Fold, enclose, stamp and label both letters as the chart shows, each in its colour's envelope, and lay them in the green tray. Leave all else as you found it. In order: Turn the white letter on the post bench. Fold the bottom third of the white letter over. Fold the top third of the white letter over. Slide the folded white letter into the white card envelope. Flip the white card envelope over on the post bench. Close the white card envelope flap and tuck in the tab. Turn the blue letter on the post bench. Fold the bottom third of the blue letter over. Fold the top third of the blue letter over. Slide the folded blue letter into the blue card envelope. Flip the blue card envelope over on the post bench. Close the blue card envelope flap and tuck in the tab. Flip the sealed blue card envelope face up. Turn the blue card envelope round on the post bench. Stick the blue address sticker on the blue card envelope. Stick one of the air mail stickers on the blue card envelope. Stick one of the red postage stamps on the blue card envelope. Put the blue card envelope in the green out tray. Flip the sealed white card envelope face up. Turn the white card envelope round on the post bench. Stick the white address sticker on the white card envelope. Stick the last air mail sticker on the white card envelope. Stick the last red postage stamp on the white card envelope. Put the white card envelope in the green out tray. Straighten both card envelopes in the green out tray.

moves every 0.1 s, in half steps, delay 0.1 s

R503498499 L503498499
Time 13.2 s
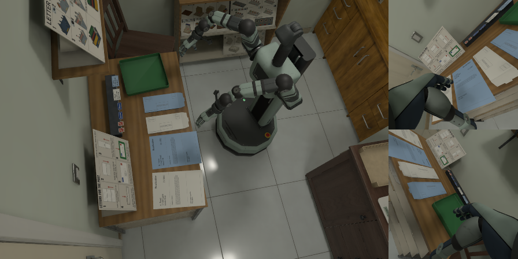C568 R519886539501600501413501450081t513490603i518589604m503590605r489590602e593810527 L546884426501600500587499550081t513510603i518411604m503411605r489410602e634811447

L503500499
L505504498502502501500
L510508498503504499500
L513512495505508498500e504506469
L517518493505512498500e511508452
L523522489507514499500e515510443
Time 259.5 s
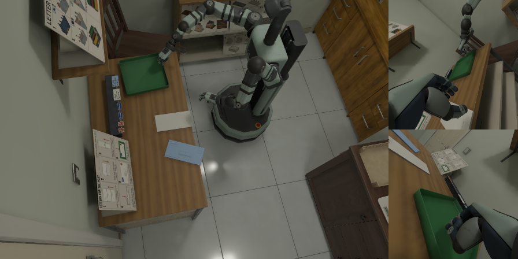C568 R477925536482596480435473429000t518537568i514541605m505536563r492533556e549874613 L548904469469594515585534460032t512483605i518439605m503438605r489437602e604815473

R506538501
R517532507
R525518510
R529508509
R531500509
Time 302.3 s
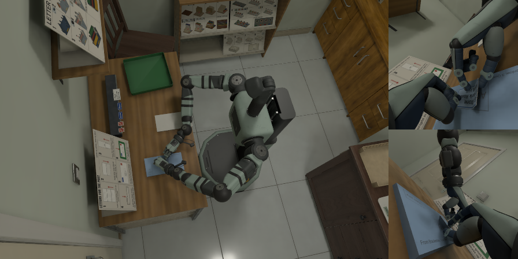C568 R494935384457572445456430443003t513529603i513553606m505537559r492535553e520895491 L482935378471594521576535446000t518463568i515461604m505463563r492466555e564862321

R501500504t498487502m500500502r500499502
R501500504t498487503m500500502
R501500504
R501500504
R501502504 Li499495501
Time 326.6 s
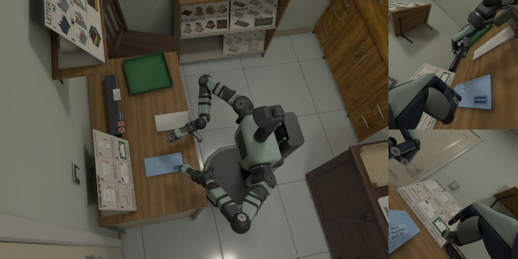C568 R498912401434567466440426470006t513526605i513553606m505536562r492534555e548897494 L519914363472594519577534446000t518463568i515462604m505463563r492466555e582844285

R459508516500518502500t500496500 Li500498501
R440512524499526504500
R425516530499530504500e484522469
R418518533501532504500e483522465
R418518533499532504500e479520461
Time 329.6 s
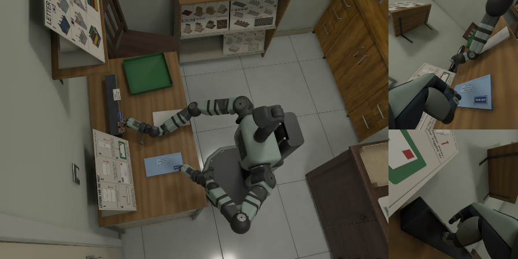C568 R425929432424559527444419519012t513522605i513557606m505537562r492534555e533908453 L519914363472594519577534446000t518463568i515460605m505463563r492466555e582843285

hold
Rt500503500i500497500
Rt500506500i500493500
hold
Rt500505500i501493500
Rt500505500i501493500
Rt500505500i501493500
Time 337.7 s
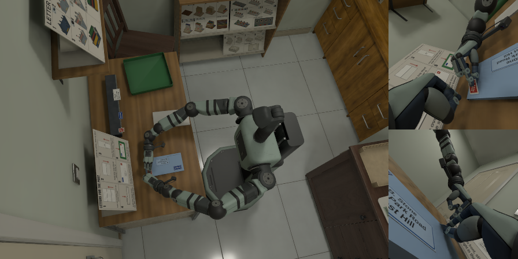C568 R470936363499570429499429430000t513533604i514543605m505537556r492535550e528897447 L470930355472594520577534446000t518463568i515460605m505463563r492466555e558862302

L508522525
L504522513
L503522505
L504520501
Li499498501
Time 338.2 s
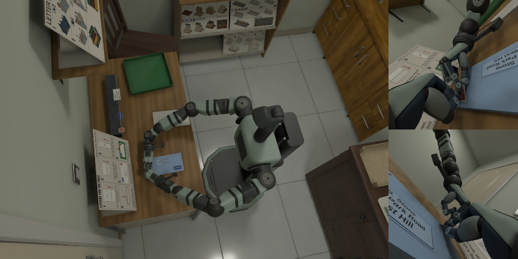C568 R470936363499570429499429430000t513532605i514542605m505537556r492535550e528897447 L470934359471594520577535446000t518463568i515461604m505463563r492466555e556865304

hold
R502498500
hold
Rt501503499i500499500 Li499497501
R502496500t501500500i500501500
R502496502t500499500
R501494504 Li499496501
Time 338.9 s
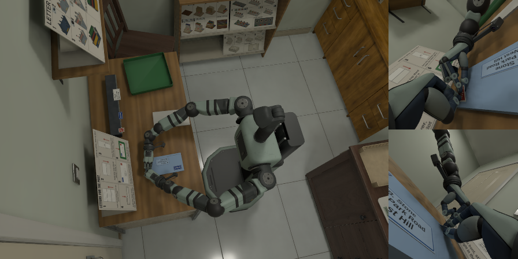C568 R470935363499570429499429430000t512531605i514541605m505537556r492535550e528897447 L470934359471593520577536446000t518463568i515461604m505463563r492466555e556865304

R501494506t501499500i500503501
R501494508i499504501 Li499496501
R501494508t501496499i499508501 L504516503498502498500i499496501
R501494510t501493499i498512501m500500503r500499503
R500496514m500500504r500499504
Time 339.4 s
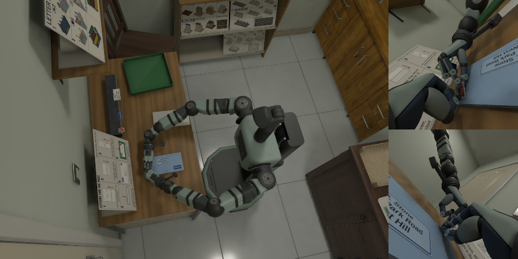C568 R470934365499570429499429430001t513526605i514543605m505537556r492535550e528896449 L470935359471594520576535446000t518463568i515461604m505463563r492466555e556865304

R500498516t500495499m500500505r500499504 Li499495501
R501498518i500504499m500499503
R501498520m500500502r500500502 Li499495501
R499490522504502499500t500499500
R501476520512508498500t500502501
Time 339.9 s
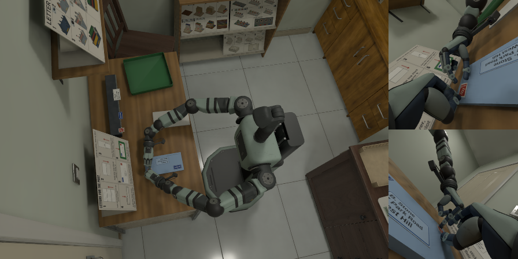C568 R469934369499570429499429430011t513521604i513553605m505536562r492534555e528895454 L470935359471594520576535446000t518463568i514460604m505463563r492466555e556865304

R508464527521514497500t500503501 L504502503i499494501
R522460546527518496500t500504500e509456580 L504486503
R534462559529518496500t500504500 L501482508
R547464567527518496500 L495490518i500499500
R549468566525516496500 L495506518i500501500
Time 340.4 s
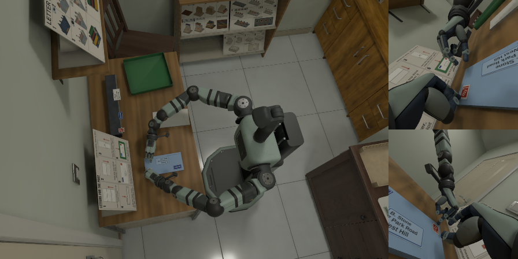C568 R474925381493584446486446417008t513524604i513553605m505537562r492534556e532883476 L470933361472594520577534446000t518463568i514458605m505463563r492466555e556864305

R546472561523514497500 L499516508i500501500
R535478550521512497500 L502502498
R526484532514508498500 L505474493e505494491
R516490518508504499500 L510450487
R509496507504502499500 L520432477
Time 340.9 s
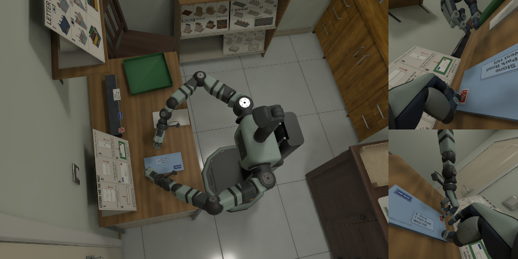C568 R483919395489592463475461411007t513526604i513553605m505537562r492534556e539876488 L470932362472594520577534446000t518463568i514459605m505463563r492466555e557862304

L527428470
L529436468
L524448473
L517462480
L510476489
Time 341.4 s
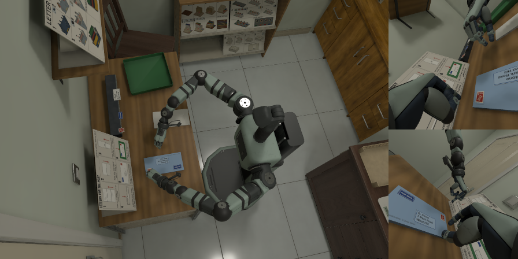C568 R484919396490593464474463411007t513526604i513553605m505537562r492534556e539875488 L476916354472594520576534445000t518463568i514459605m505463563r492466555e565851297

hold
hold
hold
Rt503502500i499503501m500500501
Rt522511498i499517501m499502514r500499505
Rt538526488i502545494m497522538r499505526
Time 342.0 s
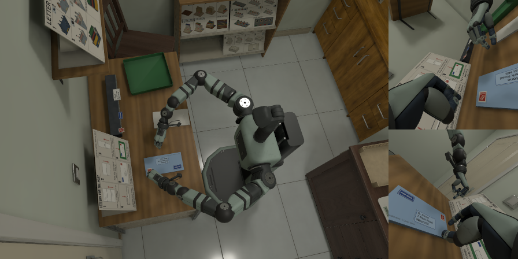C568 R483919396490593464474463411007t515526604i513554606m505537563r492534556e539875488 L476914354472594520577534445000t518463568i514459605m505463563r492466555e565851296

Rt539540474i504556483m497566538r496539545
Rt520547464i507546480m497584514r494582525
Rt499540467i508528480m501573487r495579505
Rt494524479i506512489
Rt496509490i503502498m502512490r499512493
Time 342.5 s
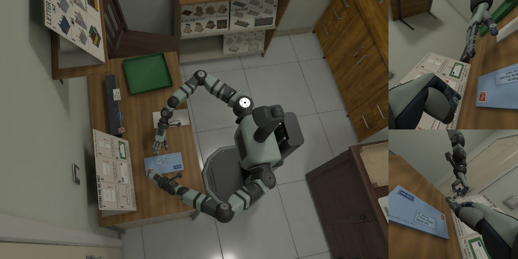C568 R483919396490593464474463411027t554580568i520616586m503622593r486610592e539875488 L476914354472594520577534445000t518463568i514459605m505463563r492466555e565851296

Rt498495504i496482515m500484511r500496503
Rt493482511i492454524m499443517r502464513
Rt484470512i494432519m501416491r504429497
Rt473463502i497440507m502430466r505428468
Rt474468495m504462458r505453459
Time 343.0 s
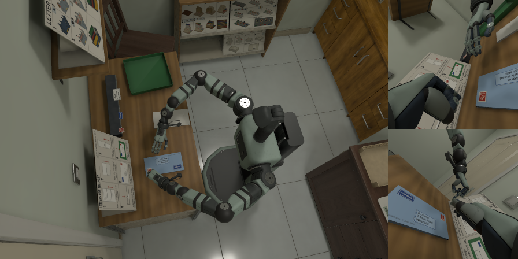C568 R483919396490593464474463411000t540565575i514567608m501557597r488563598e539875488 L476914354472594520577534445000t518463568i514459605m505463563r492466555e565851296

Rt483480494i500484497m502491476
Rt491489496m500498492
Ri501496499m500499497r500499494
R503506496t499498499i500499500r500500495 L508504501500502500500
R505522493504500499500t499499499i500499500 L520516505500506498500
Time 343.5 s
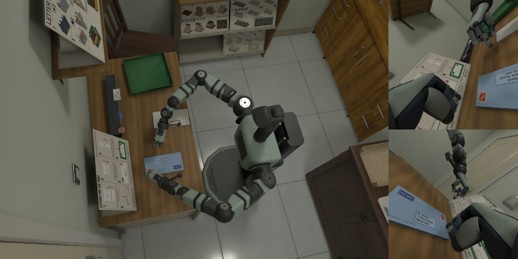C568 R483919396490593464474463411000t519538568i514542605m505537563r492533559e539875488 L476914354472594520577534445000t518463568i514459605m505463563r492466555e565851296

R505538491506500499500 L533532507498512498500
R506552487508500497500 L545546511496520497500
R508552485510500497500e483522475 L553554514496524497500
R508540489508498499500 L554554516499522496500
R505524495 L547544513499518496500
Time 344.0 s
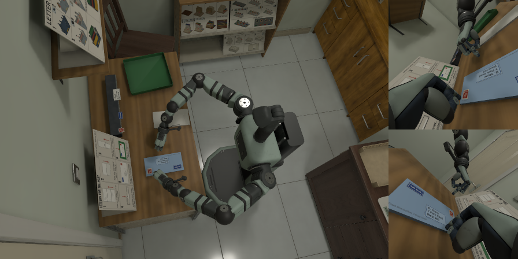C568 R485930393492595470474469409000t518537567i514540605m505536562r492533555e536879484 L486924356477595521569531435000t518463568i514459605m505463563r492466555e566854294

R504508499502500500500 L533532509498514498500
L519518507498510500500
hold
L504500501
hold
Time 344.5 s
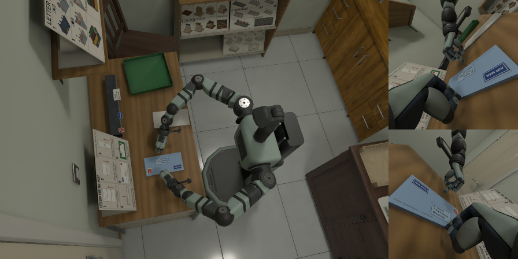C568 R485933393492596472474471408000t518537567i514540605m505536562r492533555e536880483 L493931358481596522562529427000t518463568i514459605m505463563r492466555e566856293

hold
R502512498 L502512500
R502526498 L502526500
R502532498 L502532502e490528503
R503528496 L501528504e492528501
R503516492 L501518506e491518505
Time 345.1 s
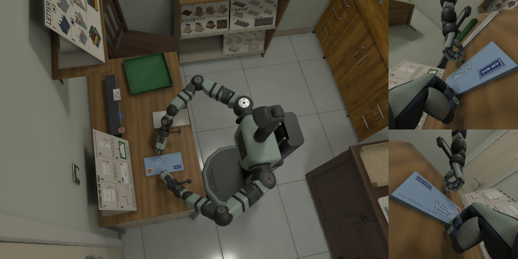C568 R485939392492596472474471408000t518537567i514540605m505536562r492533555e535882482 L493937359481596522562529427000t518463568i514459605m505463563r492466555e564861293

R505508491 L501508510
R506508487 L500508514i500499500
R506506487 L498506514
R505500491 L501500510
R505492493i500503501 L503490507i499495502
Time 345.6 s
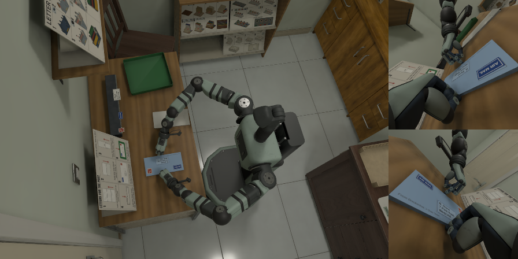C568 R485939390491596472474471408000t518537567i515537603m505536562r492533555e535882481 L492937361480596522562530427000t518463568i515464603m505463563r492466555e563861295

R507480495 L505478507
R507466495i499506502 L503466505i499493503
R507452497 L503454505i499492503
R505442497i498508503 L503442507
R505434495e496478497 L503432507
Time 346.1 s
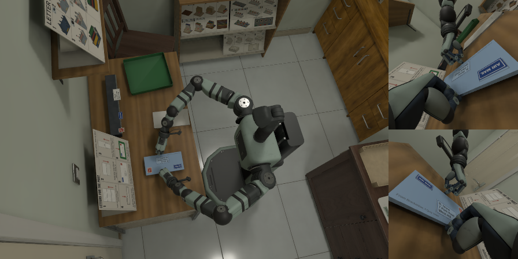C568 R486932390492596472474471408000t518537568i515536603m505536562r492533555e535878482 L492930361481596522562529427000t518463568i515464603m505463563r492466555e565855294

R505430495i498509503 L501428506i498492503
R505440495i498509503 L501438506i498491503
R505454495 L503456507i498490503
R505474495i498510503 L503474507i498490503
R505488495 L503488507502500500500i498489503
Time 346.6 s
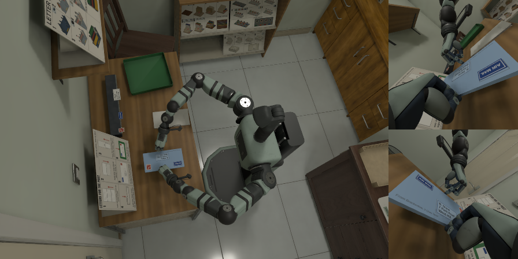C568 R485918390492596472474471408000t518537567i515535603m505536562r492533555e535873482 L492917361481596521562529427000t518463568i515464603m505463563r492466555e568848294

Ri498512504
Ri498513504 Li498489503
Ri497513505 Li498490503
Ri497514505 L503496507
Li498488503
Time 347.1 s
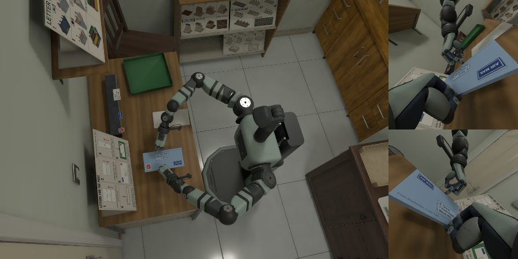C568 R485917390492596472474471408000t518537567i515535602m505536562r492533555e535872482 L492916361481596522562529427000t518463568i515462604m505463563r492466555e568847294

hold
Ri498514504 Li498486504
Ri497516504 Li498487503
hold
Ri497516504 Li497485504
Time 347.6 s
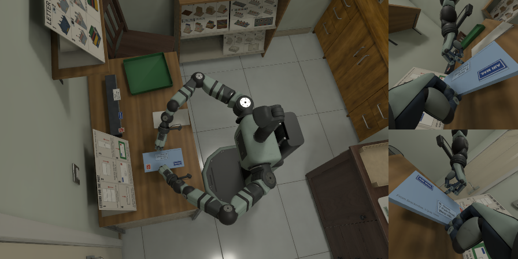C568 R485917390492596473474471408000t518537567i515537604m505536562r492533555e535872482 L492916361481596522562529427000t518463568i515462604m505463563r492466555e569847294

Ri497517504
hold
Li497484504
Ri497517504
Ri497518503
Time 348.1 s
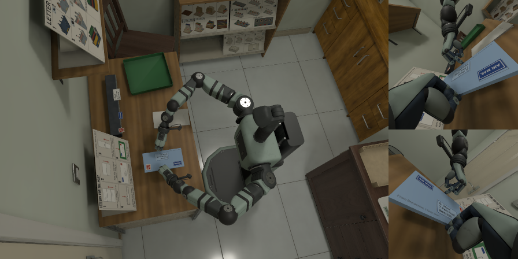C568 R485917390492596473474471408000t518537567i515539604m505536562r492533555e535872482 L492916360481596522562529427000t518463568i515462604m505463563r492466555e569847294

Li497483504 B500497500
B500491500
B500483500
Ri497517503 Li497482504 B500476500
B500470500
